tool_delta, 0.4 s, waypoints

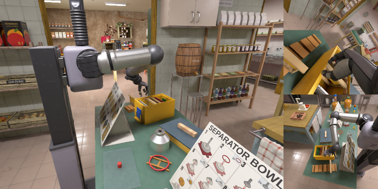R 11 368 1009, 2 100 1, 87 -2 50, 16, tips 13 20 104, 13 59 105, 5 36 61, -8 34 53. Base. Camera 517, 0 34 94, 100 1 0

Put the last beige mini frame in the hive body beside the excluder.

R601467525505500496499t500500500i500499500m500500502r499500501 B500500500
